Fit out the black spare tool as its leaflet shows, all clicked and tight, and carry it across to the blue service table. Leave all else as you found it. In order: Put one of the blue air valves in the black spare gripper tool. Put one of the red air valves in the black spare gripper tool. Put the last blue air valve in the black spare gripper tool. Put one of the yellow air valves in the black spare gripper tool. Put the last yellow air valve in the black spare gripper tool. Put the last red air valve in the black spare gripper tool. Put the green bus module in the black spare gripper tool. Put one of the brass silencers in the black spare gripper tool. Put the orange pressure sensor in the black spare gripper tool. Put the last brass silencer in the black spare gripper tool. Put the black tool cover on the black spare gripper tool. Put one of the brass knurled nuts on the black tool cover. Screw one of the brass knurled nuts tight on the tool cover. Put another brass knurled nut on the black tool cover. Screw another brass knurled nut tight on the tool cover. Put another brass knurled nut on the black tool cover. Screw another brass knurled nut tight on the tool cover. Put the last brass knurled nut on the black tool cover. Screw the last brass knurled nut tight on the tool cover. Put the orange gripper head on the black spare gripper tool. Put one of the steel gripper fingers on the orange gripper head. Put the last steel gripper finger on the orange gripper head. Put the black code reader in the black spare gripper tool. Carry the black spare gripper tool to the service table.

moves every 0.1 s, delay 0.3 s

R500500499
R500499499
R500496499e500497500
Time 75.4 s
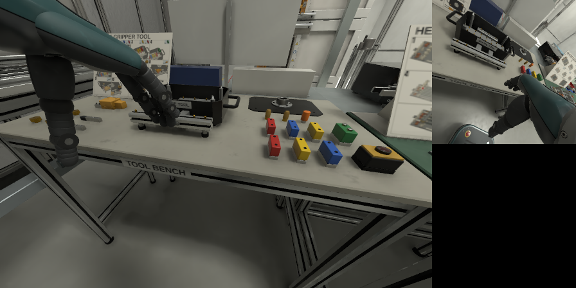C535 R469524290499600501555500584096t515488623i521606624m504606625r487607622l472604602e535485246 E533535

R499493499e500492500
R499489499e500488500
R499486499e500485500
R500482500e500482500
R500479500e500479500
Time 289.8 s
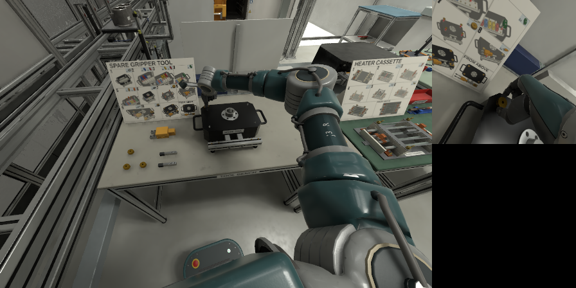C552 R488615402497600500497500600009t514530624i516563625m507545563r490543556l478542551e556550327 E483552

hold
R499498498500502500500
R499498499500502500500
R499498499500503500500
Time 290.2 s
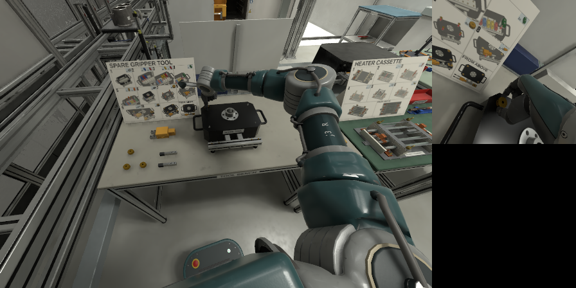C552 R488615402497600500499500600009t514530624i516563625m507545563r490543556l478542551e555550327 E483552

hold
R499499499501502500500
R499498498501502500500
R499498498500503500500
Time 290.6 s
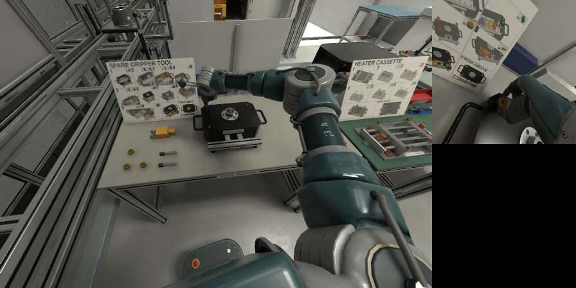C552 R488615402497600500502500600009t514530624i516563625m507545563r490543556l478542551e555550327 E483552

R499499499500500500500t513540479
hold
hold
hold
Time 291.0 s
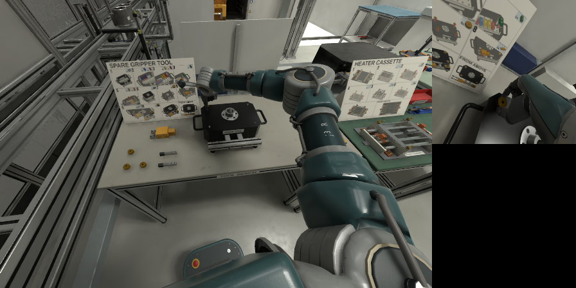C552 R488615402497600501504500600009t514530624i516563625m507545563r490543556l478542551e555550327 E483552

hold
Rt513539481i506465483
R499499498500498500500t507520494i502482494
R499498498500495500500t499500500i501500500
R499498499500493500500t500499500i501501500
R499498498500493500500t500499500i500501500
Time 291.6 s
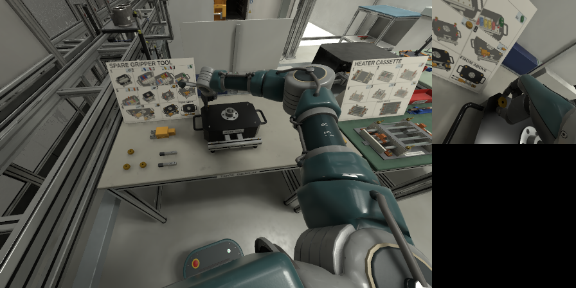C552 R488615402497600501502499600009t515530624i516564625m507545563r490543556l478542551e555550327 E483552

R500498498500493500500t501499500i500501500
R500498498500493500500t501498500i500503500
R500498499500493500500t501491500i499509500m500499505r500499504l500499503
R500496498500493500500t501493500m500500506
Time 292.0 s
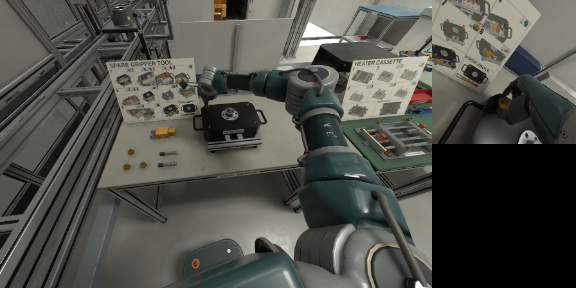C552 R488615402497600500493499600013t514527624i517566625m507545563r490543556l478542551e557550326 E483552

R498487497t500496500i499504500m500500506r500497504l501498506
R495477493500498500500t500499500m500500506r500499505
R483475482500498500500t500499500i499500500r500499505l500500503e497486500
R471480470500496500500m500499503r500501503l500500502e494485500
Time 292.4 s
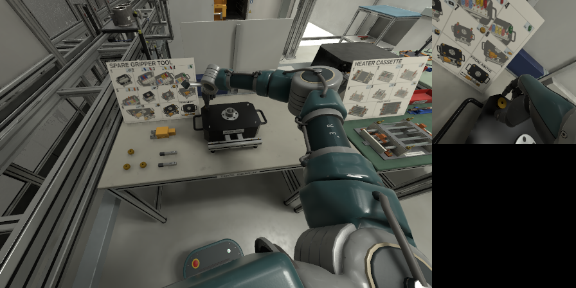C552 R488614402497600500483499598024t515520624i516574626m507544568r490542560l478540554e559550326 E483552

R463489461501496499500i500501500r500500502
R461495459501496499500m499500501
R461499459500496500500l501500501
R461500459499495500500m500500501e481497503
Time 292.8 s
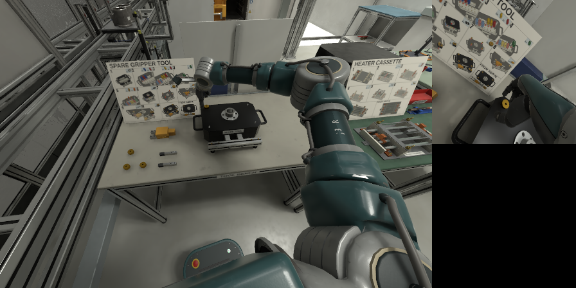C552 R480605394496600500479499598025t515519624i515574626m507543573r490540565l478539558e558545326 E483552

R462500459500495500500e478496503
R461499459500496500500e477495502
R461500459500496500500
R461500459500495500500
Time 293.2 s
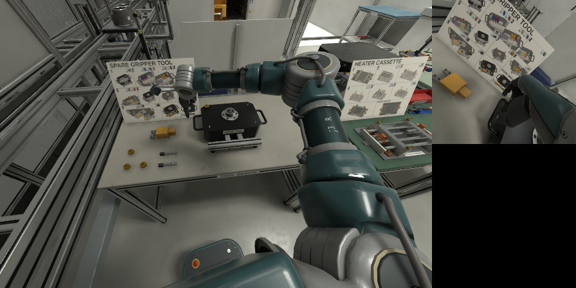C552 R465605377497600500473499596025t515519624i515575626m506543574r490540566l479539559e553543327 E483552

R462500459500495500500
R462500459500496500500e467497499
R461500459500496500500
R461500459500496499500
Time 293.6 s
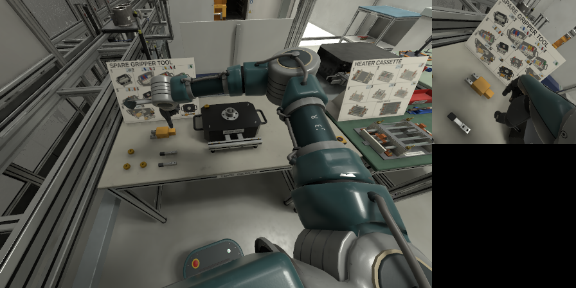C552 R450605361497600501467498594025t515519624i515575626m506543574r490540566l479539559e543542328 E483552

R461501459500495500500
R462504460501495500500e464503494
R466514463501496500500e465507493
R471526468500497500500e467515493
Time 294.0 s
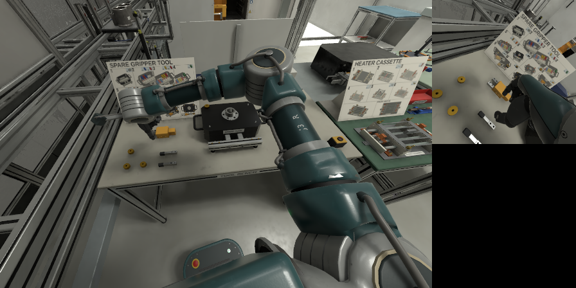C552 R434605345498600500462499592025t515519624i515575626m506543574r490540566l479539559e529541327 E483552

R480539478500498500500e476524495
R490544488e483525496
R497539495
R500527498
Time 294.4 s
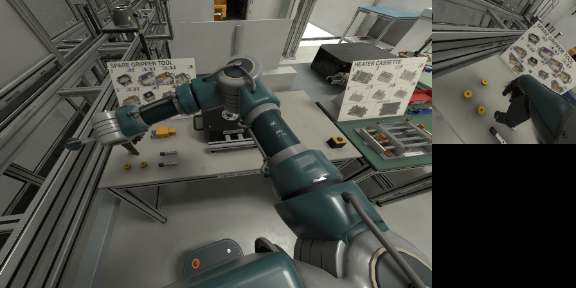C552 R421613331498600501457498590025t515519624i515575626m506543574r490540566l479539559e515545325 E483552

R501514499
R501507499
R500502499
hold
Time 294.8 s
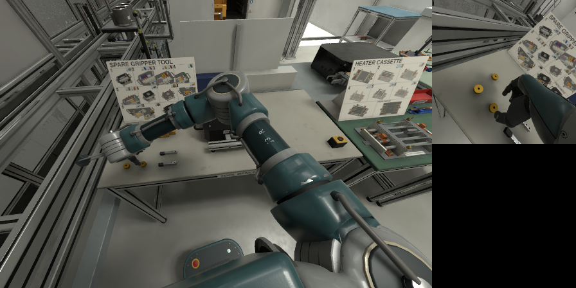C552 R420626330498600501456498590025t515519624i515575626m506543574r490540566l479539559e510552323 E483552

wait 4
R500500500
hold
hold
hold
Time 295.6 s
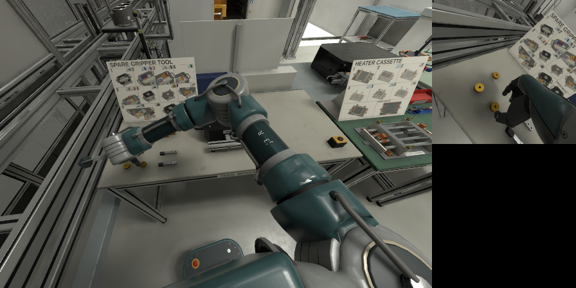C552 R420627330498600501456498590025t515519624i515575626m506543574r490540566l479539559e510554323 E483552

R502510498499499500500
R503520498499498500500t500503500i500497500
R502524498t500505500i500495500
R501520499t500505500i500495500
R500512498t500505500i500495500e496507498
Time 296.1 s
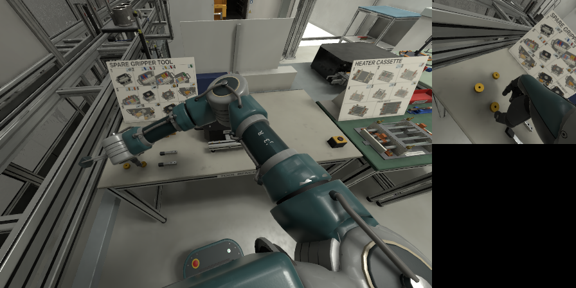C552 R420628330498600501456498590025t515519624i515575626m506543574r490540566l479539559e510555323 E483552

R500505499t500504500i500495500e498501499
R500501499t500504500i500495500
R500502499t500504500i500494500
Rt500505500i500494500
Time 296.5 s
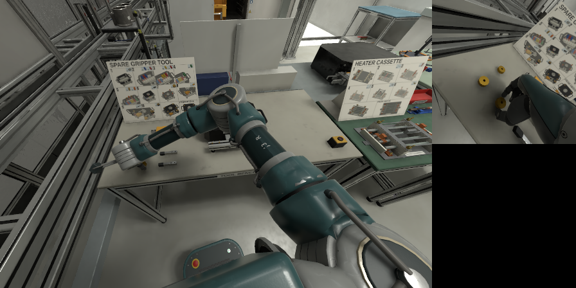C552 R421637330498600500455499589017t515524624i515570626m506543574r490540566l479539559e510560323 E483552

Rt500503499i500497499
Rt501508498i501493498m500500498r500500498l500500499
Rt501512496i502489496m500500497r500500497l500500497
Rm500500497
Rt501512497i502488497m500500497r500500497l501500497
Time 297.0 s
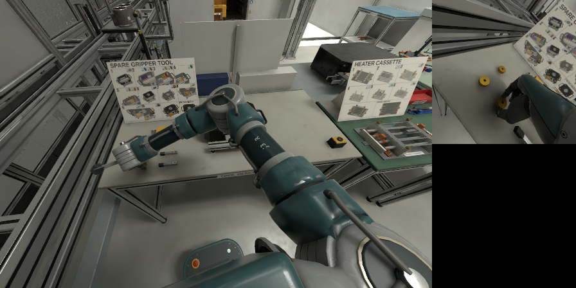C552 R420638330498600500455499589012t515527625i515565626m506543574r490540566l479539559e509560323 E483552

R500498499i501488497m500500497r500500497
R500485499m500500497l501501498
R500470499m500500497r500500497l500500498
R500455500
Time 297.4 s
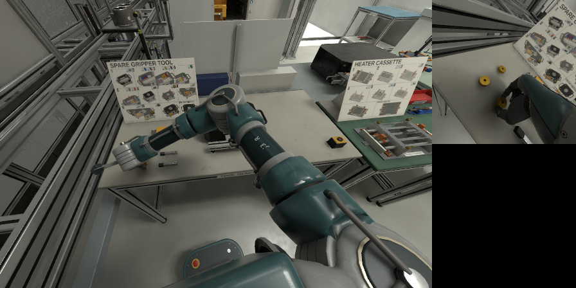C552 R420638330498600500455499589010t515528624i516564625m507543571r490540562l479539556e509560323 E483552

R501449500m500500497r500501497l500500498e506469502
R506447503e510465502
R514451507m500500497l500501498
R528465514
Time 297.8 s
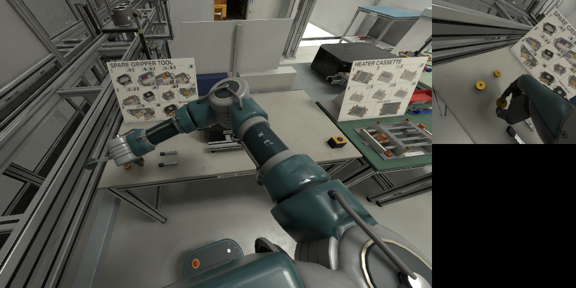C552 R421628330498600500455499589010t515528624i515564626m507544567r490540559l479540554e511555324 E483552

R539479521m500501498r500501499l500501499
R547492525e549495508
R548497525e549495505
R548500524r499501499l500501500e548497502
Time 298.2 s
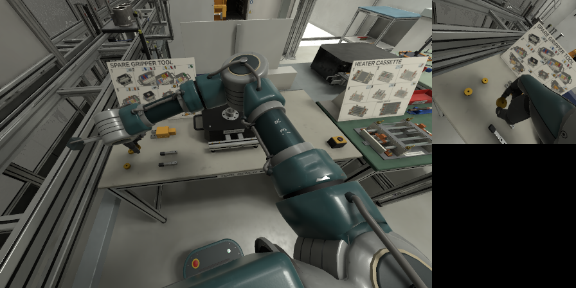C552 R426608333497600500455498589010t515528624i515564626m507544564r490541557l478541552e520542326 E483552

R547500524e550501500
R547499524e549502497
R547500524e548501494
R547500524e547500491
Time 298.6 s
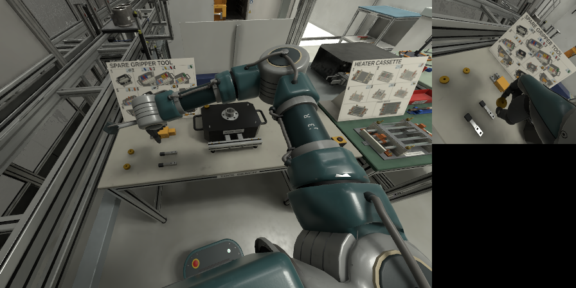C552 R445607343497600500455498589011t515528624i515564626m507545563r490542556l478541551e539540328 E483552

R547499525499500500500
R547499525
R547500525
R545502523e537504485
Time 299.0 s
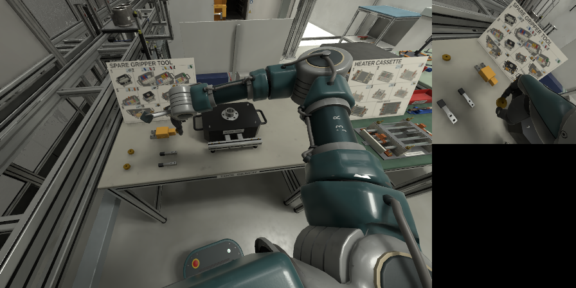C552 R465607354497600500455498589011t515528624i515564626m507545563r490542556l478542551e559541325 E483552

R541504521e530502486
R530509515
R517512508
R506511502
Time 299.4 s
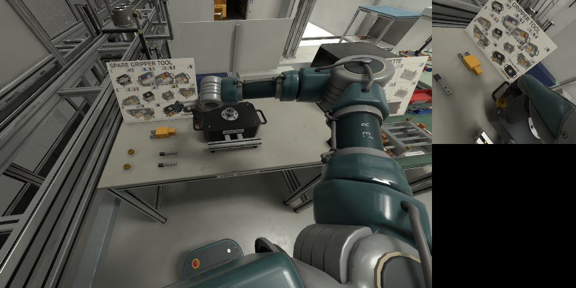C552 R484607364497600500454499589011t515528624i515564626m507545563r490542556l478542551e575543320 E483552

R501505500
hold
R500500499
hold
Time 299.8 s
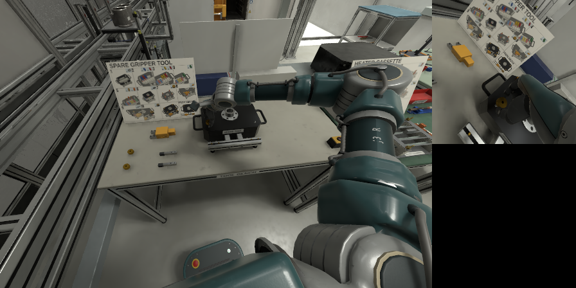C552 R492611369497600500454499589011t515528624i515564626m507545563r490542556l478542551e581545317 E483552

R499500499
hold
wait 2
R499499498500499500500t500512497r500501500
R499501498
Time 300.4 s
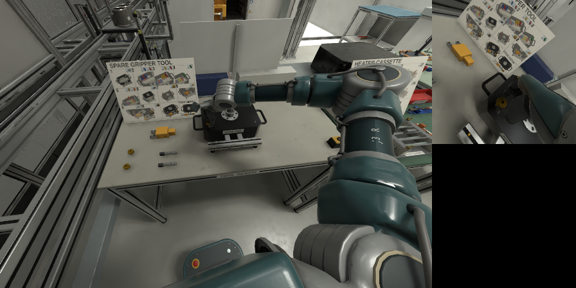C552 R493612369497600500455499589011t515528624i515564626m507545563r490542556l478542551e581545317 E483552

R500503497501500500500
R500506497
R500507497
R499506498
hold
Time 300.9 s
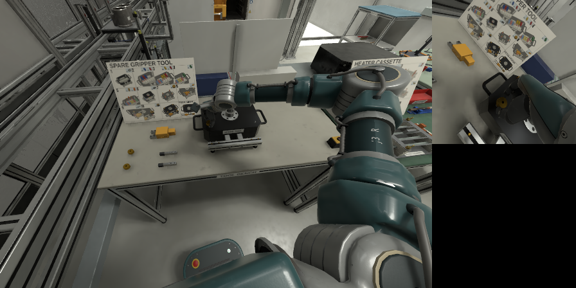C552 R493612369497600500454499589011t514528624i515564626m507545563r490543556l478542551e581545317 E483552

hold
Rt501511497i502489497m500500501
Rt500500499i500500499m500500502r500500501l500500501
Rt499495500i500505500m500500503r500499502l500499502
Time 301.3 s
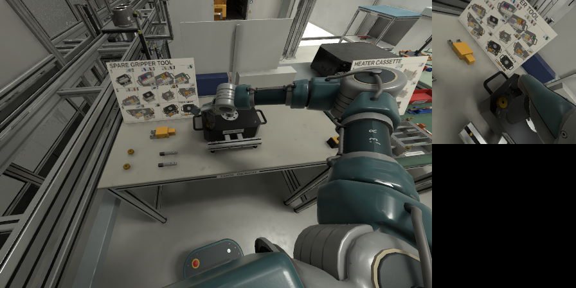C552 R493614369497600501454498589011t514529624i515564626m507545563r490543556l478542551e581546317 E483552

Rt496496500i504504500r500499503
Rt490499500i510500500m500500502l501499502
Rt486505500i513495500m500500502r500500502
Rt487508500i512493500l501500502
Rt494509500i505492500m500500502r500500501
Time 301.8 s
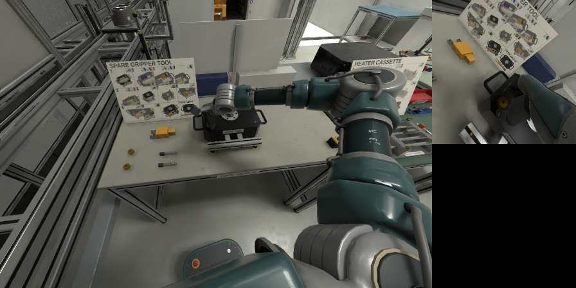C552 R493615368497600500454498589017t512525624i518568626m507545566r490542559l478541553e581547317 E483552

Rt503510500i498490499r500500501
Rt510512499i494488497
Rt512508500i494490497r500500501
hold
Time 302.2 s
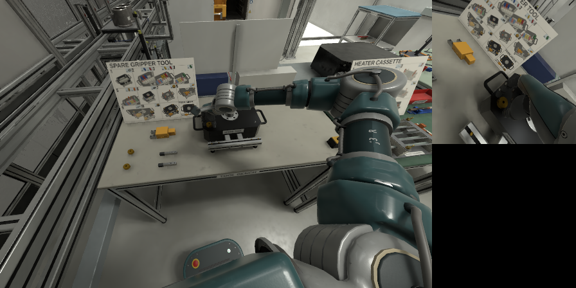C552 R493615368497600500454498589004t498533624i531560626m507544568r490542560l478541555e581547317 E483552

Rt511506499i494492497m500500501l500500501
Rt511507498i494491496
Rt511508498i493491496
Rt512509497i494490496
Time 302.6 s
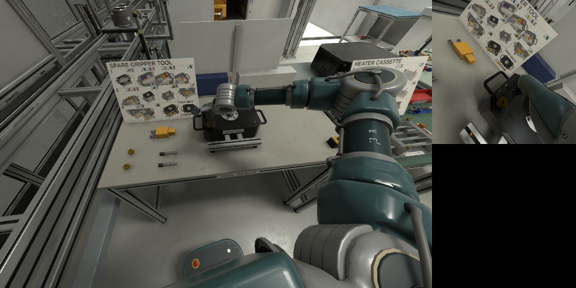C552 R493615368497600500454498589002t502534625i528559626m507544569r490542561l478541555e581547317 E483552

Ri494490496
Rt511512496
Ri497488496
Rt504500499i497500499
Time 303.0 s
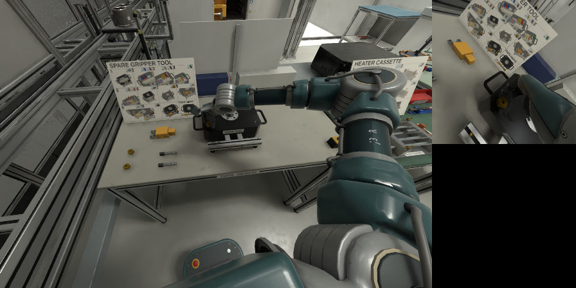C552 R493615368497600500454498589008t508530625i521563626m507544570r490542562l478541556e581547317 E483552

Rt502497500i498502500r500500501
Rt501495500i499504500
Rt499497500i502503500
Rt492499500i507501500
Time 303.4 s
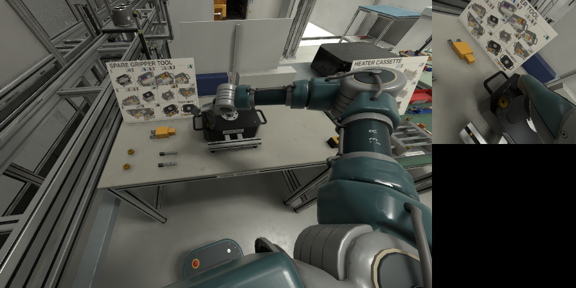C552 R493615368497600500454498589012t513528624i516565626m507544570r490542562l478541556e581547317 E483552

Rt487504500i512497500
Rt485507500i513493500
Rt491508499i508492499
Rt500510499i501491498
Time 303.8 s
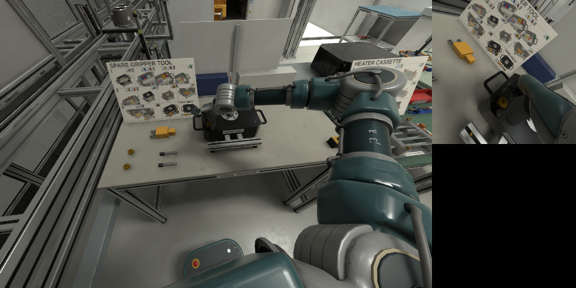C552 R493615368497600500454498589017t509525625i520568626m507544570r490542562l478541556e581547317 E483552

Rt508512499i495489497
Rt510512499i493488497
Rt511507500i494491498
hold
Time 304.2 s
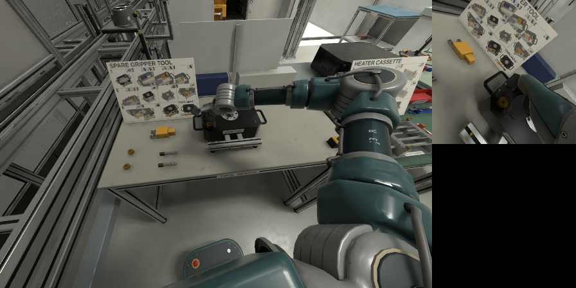C552 R493615368497600500454498589002t499535624i530559625m507544570r490542562l478541556e581547317 E483552

Rt512507499i495491497
Rt511508498i494491496
Rt512509497i494491496
Rt512510497i494490496
